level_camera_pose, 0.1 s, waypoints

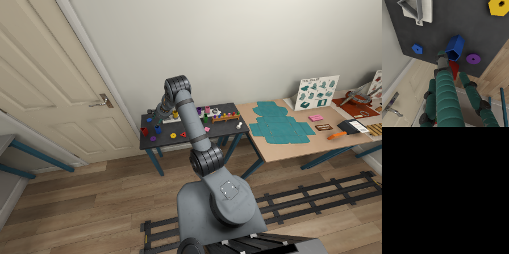R -253 734 631, -45 86 23, 76 50 -41, 59. Base. Head -9 52. Camera 883, 0 79 61, 100 0 0
R437683408455586523576550459059 B500500500 E500500

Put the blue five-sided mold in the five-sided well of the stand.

R434694406453586521577551463059 E497498
